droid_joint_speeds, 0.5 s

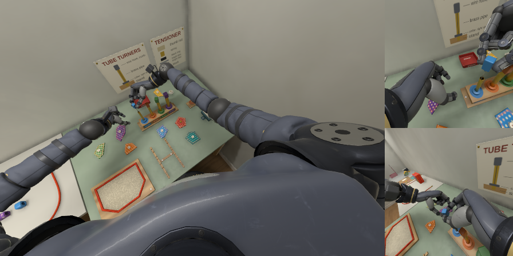R joints 47 -1 -35 50 85 -71 -11, 553 118 986, -59 56 -57, 69 73 1, 3, tips 16 34 124, 16 58 126, 7 44 66, -10 42 58, -21 41 53. L joints 42 54 -72 106 20 -47 98, 545 203 903, 14 -40 -90, -94 -33 0, 24, tips 15 -20 124, 15 -74 125, 6 -43 74, -10 -40 66, -22 -39 59. Torso joints 809. Base. Camera 108 -20 1498, 41 -15 -90, -33 -94 0

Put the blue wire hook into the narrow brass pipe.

[0.00, -0.01, -0.01, -0.07, 0.02, 0.02, -0.07, 1.00, 0.000, 0.000, 0.000, 0.000, 0.000, 0.000, 0.000, 0.000, 0.000, 0.000, 0.000, 0.000, 0.000, 0.000, 0.000, 0.00, 0.00, 0.00, 0.00, 0.00, 0.00, 0.00, 0.75, 0.000, 0.000, 0.000, 0.000, 0.000, 0.000, 0.000, 0.000, 0.000, 0.000, 0.000, 0.000, 0.000, 0.000, 0.000, 0.000, 0.000, 0.000, 0.000]
